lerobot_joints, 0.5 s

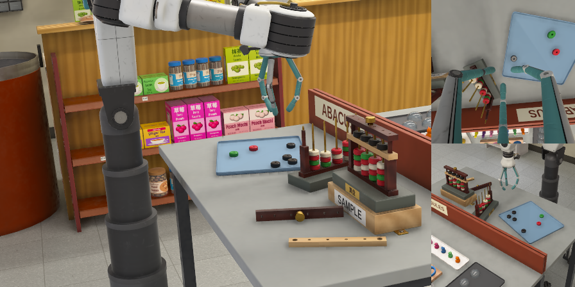R joints 75 32 -83 128 79 -98 38, 428 -25 1033, 0 -1 -100, 56 83 0, 43, tips 0 -28 199, 24 14 200, -24 14 200. Torso joints 485. Base. Camera -75 -1769 1468, 18 95 -28, 98 -20 -8
{"j1.pos": 74.8, "j2.pos": 32.0, "j3.pos": -83.0, "j4.pos": 127.9, "j5.pos": 78.6, "j6.pos": -97.5, "j7.pos": 38.2, "grip.pos": 24, "thumb_x.pos": 0.0, "thumb_y.pos": -27.7, "thumb_z.pos": 199.0, "index_x.pos": 24.0, "index_y.pos": 13.5, "index_z.pos": 199.7, "middle_x.pos": -24.0, "middle_y.pos": 13.7, "middle_z.pos": 199.6, "t1.pos": 484.8, "forward.pos": 0.0, "left.pos": 0.0, "turn_left.pos": 0.0}

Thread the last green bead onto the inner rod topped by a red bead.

{"j1.pos": 69.0, "j2.pos": 15.6, "j3.pos": -91.1, "j4.pos": 122.1, "j5.pos": 68.8, "j6.pos": -95.4, "j7.pos": 54.7, "grip.pos": 24, "thumb_x.pos": 0.0, "thumb_y.pos": -28.0, "thumb_z.pos": 198.9, "index_x.pos": 24.1, "index_y.pos": 13.7, "index_z.pos": 199.6, "middle_x.pos": -24.3, "middle_y.pos": 13.9, "middle_z.pos": 199.6, "t1.pos": 484.7, "forward.pos": 0.0, "left.pos": 0.0, "turn_left.pos": 0.0}
